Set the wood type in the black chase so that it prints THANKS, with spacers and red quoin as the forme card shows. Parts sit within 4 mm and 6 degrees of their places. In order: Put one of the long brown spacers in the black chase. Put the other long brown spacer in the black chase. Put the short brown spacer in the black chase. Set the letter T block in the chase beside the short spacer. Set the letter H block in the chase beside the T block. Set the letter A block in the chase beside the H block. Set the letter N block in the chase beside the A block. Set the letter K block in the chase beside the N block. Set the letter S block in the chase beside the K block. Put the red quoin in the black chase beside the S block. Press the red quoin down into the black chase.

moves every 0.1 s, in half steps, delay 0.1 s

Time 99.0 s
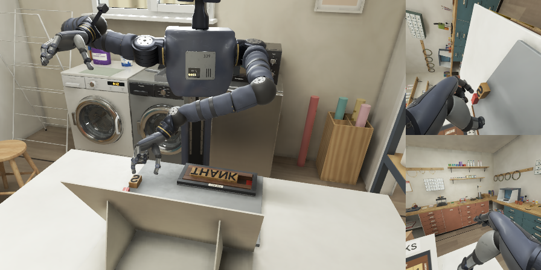C527 R407544460526564428424467444096t515488623i521606624m504606625r487607622l472604602e366537572 L455636458498575434600500496040t515491624i515415625m506456574r490459566l479461560e555570483

L469506498500518500500e491524506
L482504500500510502500e495520505
L492502500500504502500e499516504
L498502500e503512503
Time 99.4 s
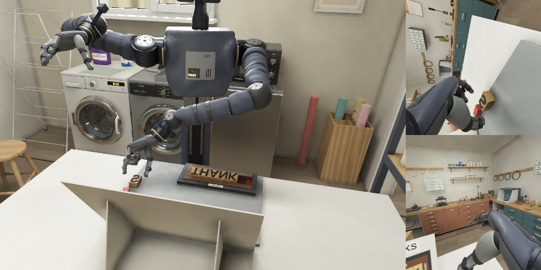C527 R407544460526564428424467444096t515488623i521606624m504606625r487607622l472604602e366538572 L448638458490575435599500485040t515491624i515415625m506456574r490459566l479461560e553575484

hold
hold
Lt500496500i500504500
L502504498502502500500i500505500e505510503
Lt500496500i500505500e505518505
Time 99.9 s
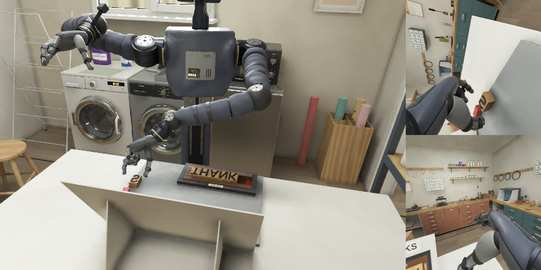C527 R407544460526564428424467444096t515488623i521606624m504606625r487607622l472604602e366538572 L448638458489575435599500484039t515490624i515416625m506456574r490459566l479461560e553576484

L502506500500500500500t500496500i500505500
L500512500i500505500e502522508
L500518500t500497500i500505500e500528510
L500520502t500496500i500505500e503532512
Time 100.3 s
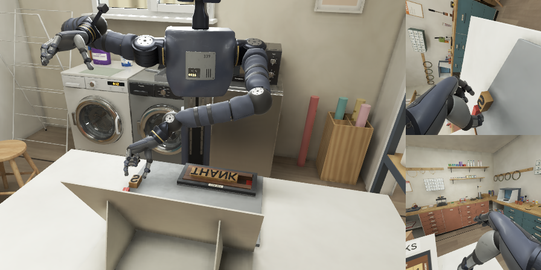C527 R407544460526564428424467444096t515488623i521606624m504606625r487607622l472604602e366538572 L448640457489575435599500484030t515485624i515423625m506456574r490459566l479461560e554580486

L500520502t500496500i500505500e502526510
Lt500496500i500505500e502524510
L500504500t500496500i500506500
Lt500496500i500506500e501514506
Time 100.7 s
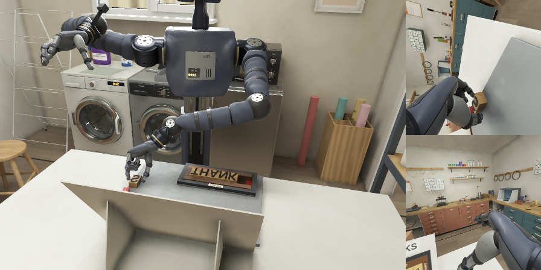C527 R407544460526564428424467444096t515488623i521606624m504606625r487607622l472604602e366538572 L448643458489575435599500484023t515480624i515429625m506456574r490459566l479461560e554586488

L500500500t500495500i500506500e502516508
Lt500495500i500506500e504516507
L502492500t500499500i500502500e503514505
L504468499500498500500t501492498i502509497m500500499r500500499l500500499e507506503
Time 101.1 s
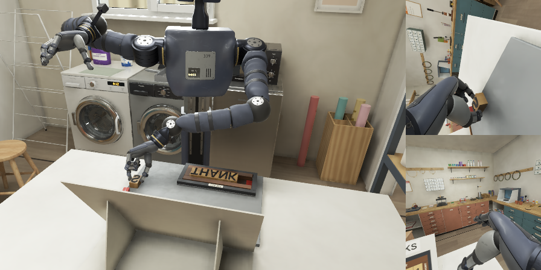C527 R407544460526564428424467444096t515488623i521606624m504606625r487607622l472604602e366538572 L448643457489575435599500484016t515477625i515434626m507456574r490459566l479461560e555589489

L506446501500492500500t502484496i503516495m500500497r500500497l500500497
L519452502500480500500t502479494i503520493l501500497
L531472502500468500500m500500497r500500497
L537486500500464500500t502479494i503520493m500500497r500500497l501499498
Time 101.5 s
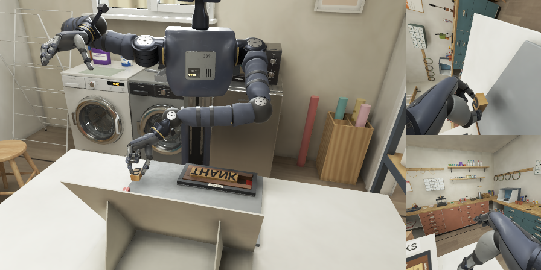C527 R407544460526564428424467444096t515488623i521606624m504606625r487607622l472604602e366537572 L451635457494575435600500491014t515476624i516436625m507456572r490459563l479461557e557590489

L539492500498462498500m500500497l501500498
L539496500498462498500m500500497r500500497l500500498
L537496500500462498500m500500497l500500498
L537496500500462498500m500500497r500499497l500500498
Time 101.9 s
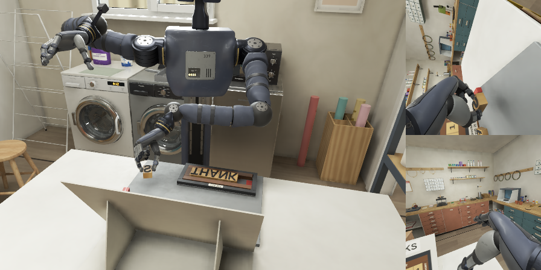C527 R407544460526564428424467444096t515488623i521606624m504606625r487607622l472604602e366537572 L460633457512575435598500519014t515475624i515436625m507456568r490460560l479460555e558595492

L535496501498462498500e489510506
L536498498498462498500m500500497r500499498l500499498
L538498498500462498500
L538496498500462500500e488504503
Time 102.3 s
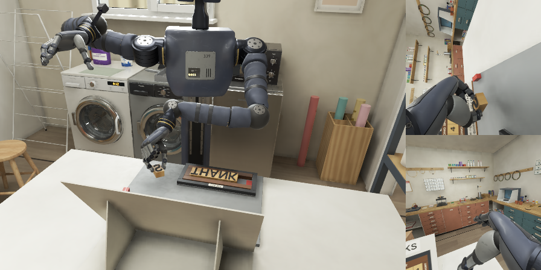C527 R407544460526564428424467444096t515488623i521606624m504606625r487607622l472604602e366537572 L469632457530575441589500546014t515475624i515436625m507456565r490459558l479460552e556598494

L536496498500462500500m500499499r500499499l500499499e487496499
L536496498500462498500e486500501
L538498498500462498500e487506505
L538496498500462498500
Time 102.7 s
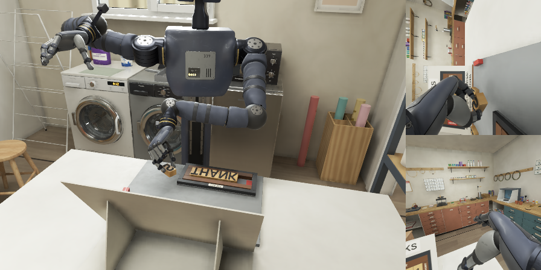C527 R407544460526564428424467444096t515488623i521606624m504606625r487607622l472604602e366537572 L477631457546575452572500569014t515475624i515436625m507455563r490458556l478458551e553599495

L538496498500464498500
L538496498500464498500
L540496496500462498500
L540498496500462498500e491498498
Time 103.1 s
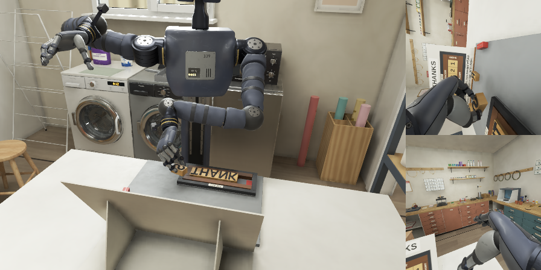C527 R407544460526564428424467444096t515488623i521606624m504606625r487607622l472604602e366537572 L486631458558574467551499586015t515475624i515436625m507455563r490458556l478458551e551600496

L535498499500464500500e496472480
L524498499498472500500e497408447
L526498497500478498500e498396445
L528498496500478498500e497430468
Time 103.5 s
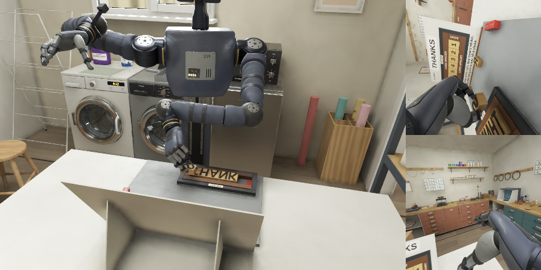C527 R407544460526564428424467444096t515488623i521606624m504606625r487607622l472604602e366538572 L494631458564574482527500596015t515475624i515436625m507455563r490458556l478458551e550592491

L524500499502478500500e494450481
L530498498502472500500e491438479
L538500496500464500500e492436481
L542500495500462500500e495446487
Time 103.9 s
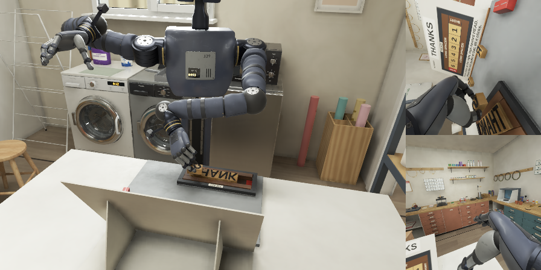C527 R407544460526564428424467444096t515488623i521606624m504606625r487607622l472604602e366538572 L500630458568574494509500600015t515475624i515436625m507455563r490458556l478458551e549578485

L542502495502462500500e496456491
L542502495502462500500e494464493
L540502496500464500500e497472495
L542502495500464500500e503476495
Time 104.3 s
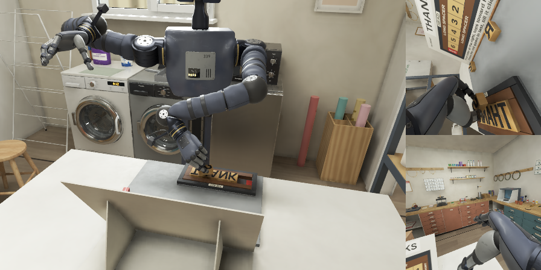C527 R407544460526564428424467444096t515488623i521606624m504606625r487607622l472604602e366538572 L509631457567573514480500598015t515475624i515436625m507455563r490458556l478458551e548568483

L542504497502462500500e505482497
L542502497502462500500e505484497
L544502497500462500500e507486496
L544502497500462500500e514488497
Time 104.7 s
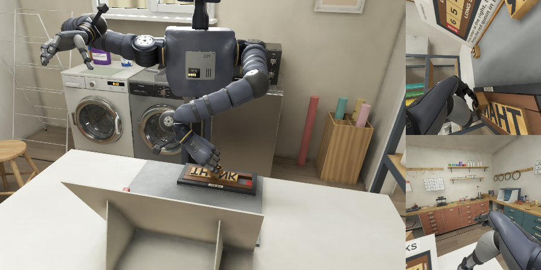C527 R407544460526564428424467444096t515488623i521606624m504606625r487607622l472604602e366538572 L518632457560573532454499589015t515475624i515436625m507455563r490458556l478458551e549563482

L544502497502464498500e516492499
L544502497502464498500e516494499
L544502497500462500500e518492498
L544504497500462500500e518496498
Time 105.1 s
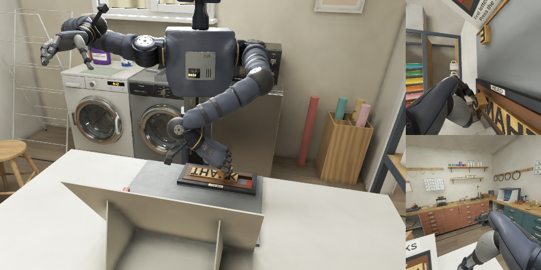C527 R407544460526564428424467444096t515488623i521606624m504606625r487607622l472604602e366538572 L527632457550572548431499572015t515475624i515436625m507455563r490458556l478458551e553561481

L544504497500462500500e518496498
L547504498500464500500e522498497
L547504498500464500500e522500497
L545506499502464498500e523506501
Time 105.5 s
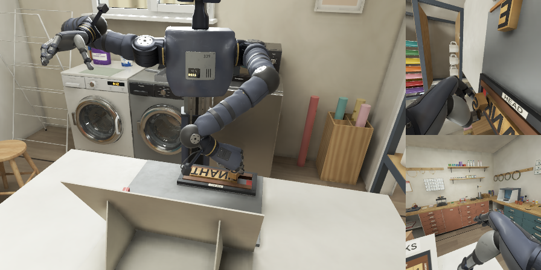C527 R407544460526564428424467444096t515488623i521606624m504606625r487607622l472604602e366538572 L537633457534573560413499550015t515475624i515436625m507455563r490458556l478458551e557560481

L541508499502466498500e519504502
L533510499500474500500
L522506499500482500500
L512504499500490500500
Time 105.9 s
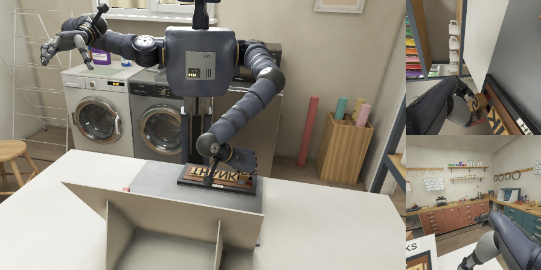C527 R407544460526564428424467444096t515488623i521606624m504606625r487607622l472604602e366538572 L545635457519572567404500527015t515475624i515436625m507455563r490458556l478458551e562561481

L506502499500494500500
hold
hold
hold
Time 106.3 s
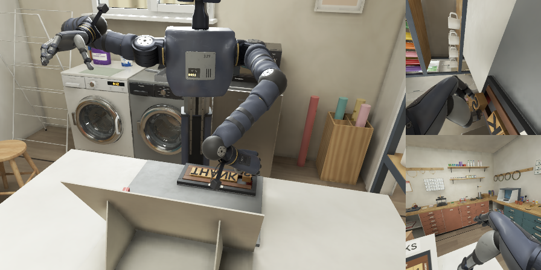C527 R407544460526564428424467444096t515488623i521606624m504606625r487607622l472604602e366538572 L546636457515572568402500522015t515475624i515436625m507455563r490458556l478458551e563562481

L504504501506500499500e487500499
L506510501510500498500e475504497
L502512500508500498500
L500510500
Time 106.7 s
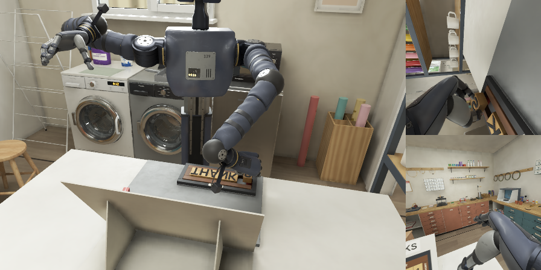C527 R407544460526564428424467444096t515488623i521606624m504606625r487607622l472604602e366538572 L547637457516569571402500522015t515475624i515436625m507455563r490458556l478458551e560562481

L500508498
L499506494
L498502492
L498500492498500500500
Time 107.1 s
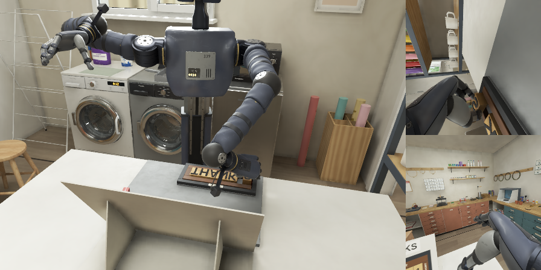C527 R407544460526564428424467444096t515488623i521606624m504606625r487607622l472604602e366538572 L547638457516568572402500522015t515475624i515436625m507455563r490458556l478458551e558564482

L499500496494500501500
L500502502488500503500
L502502502486500503500
L502504502486500503500
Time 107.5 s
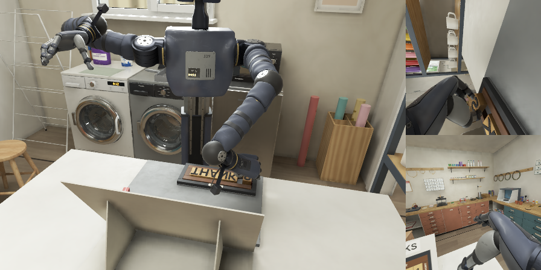C527 R407544460526564428424467444096t515488623i521606624m504606625r487607622l472604602e366538572 L547639456515572568402500522015t514475624i515436625m507455563r490458556l478458551e560563481

L502508502
L500510502
L500510502
L500506502
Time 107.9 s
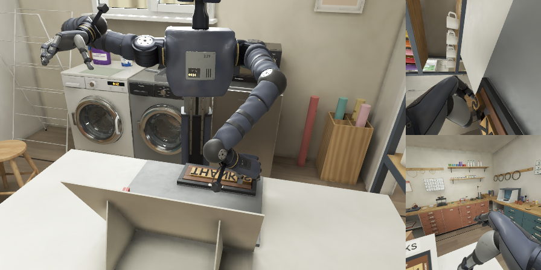C527 R407544460526564428424467444096t515488623i521606624m504606625r487607622l472604602e366538572 L547641457514575564402500522015t515475624i515436625m507455563r490458556l478458551e563562481

L500504502
hold
L500500502
hold
Lt501484496i502515495
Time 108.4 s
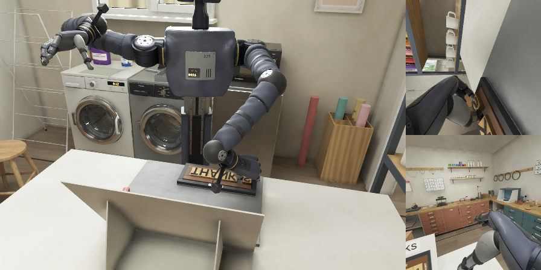C527 R407544460526564428424467444096t515488623i521606624m504606625r487607622l472604602e366538572 L547641457514575564402500522015t515475624i515436625m507455563r490458556l478458551e563563482

L502498500501500504500t501495499i501505499
L502498500502500510500t500501500i500499500
L504496499504500520500t500502500i500498500
L504492499506500529500t500503500i500497500
L504492499507500533500t500504500i500496500
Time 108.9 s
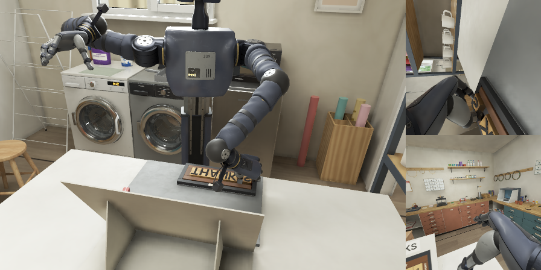C527 R407545460526564428424467444096t515488623i521606624m504606625r487607622l472604602e366538572 L547641457509575565403492522018t515477624i515434626m507455563r490458556l478458551e566562482

L500494500507500533500t500504500i500494500m500501505r500500503l500502504e542486507
L490502502506500527500t500501500m500501506r500501504l500501503
L478508505504500520500m499500506r500502507l501502505
L475508507503500512500m499500506l500500503
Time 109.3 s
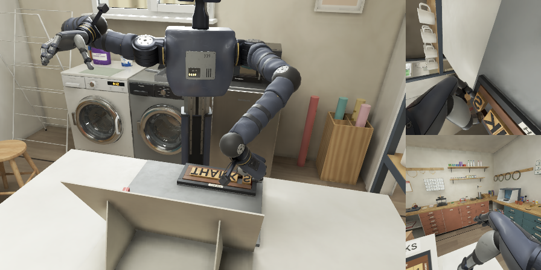C527 R407544460526564428424467444096t515488623i521606624m504606625r487607622l472604602e366537572 L546640457492572569407469521024t515481624i515428625m507456567r490458559l478460554e574560483

L478504505i500498500m500500505r500501505l500500503
L486500503m500501503r500500502l500500502
L492500502m500500502r500500502l501501503
L498498500i500501500l501500501
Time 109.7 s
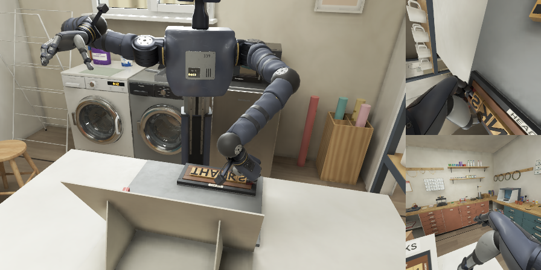C527 R407545460526564428424467444096t515488623i521606624m504606625r487607622l472604602e366537572 L541641458488571570409464521024t515480624i515426625m506456573r490460565l478460558e574561483

L504496499l501500501
L508488498
L508480498
L506474499
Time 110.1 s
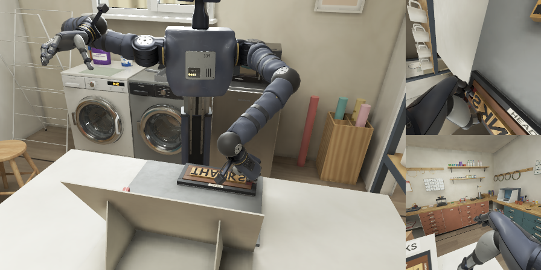C527 R407544460526564428424467444096t515488623i521606624m504606625r487607622l472604602e366537572 L542640458488571570409464521024t515480624i515426625m506456574r490460566l479461559e574560483

L502476502
L502484500
hold
L500500500
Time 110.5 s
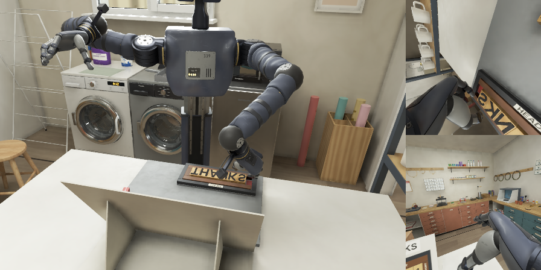C527 R407544460526564428424467444096t515488623i521606624m504606625r487607622l472604602e366537572 L543635458488571570409464521024t515480624i515426625m506456574r490460566l479461559e576558483

hold
hold
hold
L479496496493504506500t500508500i500492500
L458492493486510513500t500514500i500486500
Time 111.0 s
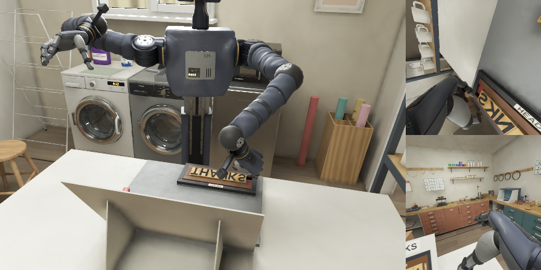C527 R407544460526564428424467444096t515488623i521606624m504606625r487607622l472604602e366537572 L543635458488571570409464521024t515480624i515426625m506456574r490460566l479461559e576558483

L441488490479514517500t500512500e493476497
L432488488476518520500
L428488487474518522500
L426490487474518524500
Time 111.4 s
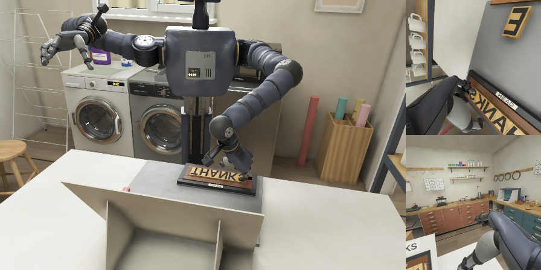C527 R407544460526564428424467444096t515488623i521606624m504606625r487607622l472604602e366537572 L531633456486578561416458535043t515493624i515413625m506456574r490460566l479461559e574554483

L428490487474518522500
L428490487476518522500
L428492489476518522500e492490500
L428494489474518522500e489494498
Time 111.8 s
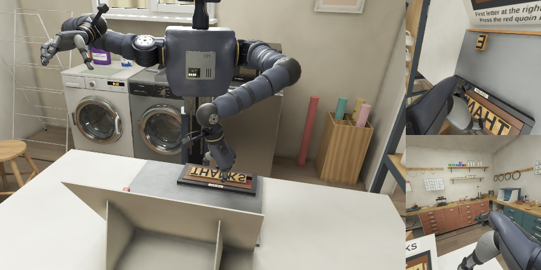C527 R407544460526564428424467444096t515488623i521606624m504606625r487607622l472604602e366537572 L514631452480586548430454554044t515494624i515413625m506456574r490460566l479461559e573552482

L428494489474518522500e492496500
L430496488474518524500e489500498
L430498486474518524500
L430500486476518522500
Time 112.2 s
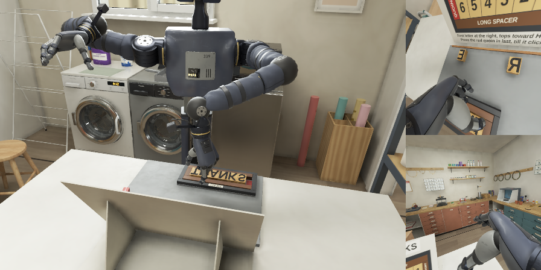C527 R407545460526564428424467444096t515488623i521606624m504606625r487607622l472604602e366538572 L498631449471590534447456572044t515494624i515413625m506456574r490460566l479461559e570552482

L430502488476518522500
L430504486474518522500
L428506487474518524500e479518498
L430508486474516524500e477522499
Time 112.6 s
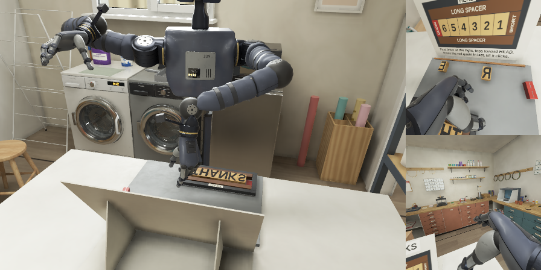C527 R407544460526564428424467444096t515488623i521606624m504606625r487607622l472604602e366538572 L482631445461589522465463586044t515494624i515413625m506456574r490460566l479461559e566555481

L432508486474516522500e478528501
L430510486474518522500e474530502
L430512486474518522500
L432516486474518522500
